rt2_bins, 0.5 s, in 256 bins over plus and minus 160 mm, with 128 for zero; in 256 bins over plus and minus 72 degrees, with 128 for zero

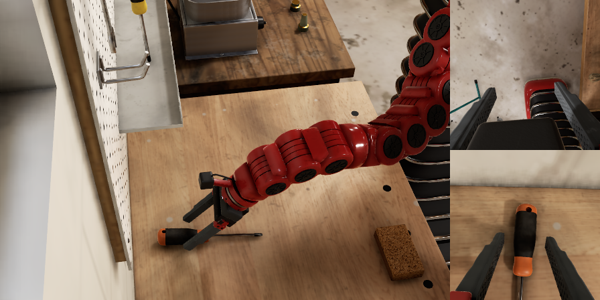R 281 -780 913, -6 -64 -77, -100 9 0, 56. L 655 169 1148, 0 0 -100, 0 -100 0, 80. Camera 956 -811 1895, -67 10 -74, 15 99 0

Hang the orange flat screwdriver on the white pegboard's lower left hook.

0 128 124 123 128 128 128 76 128 128 128 128 128 128 0
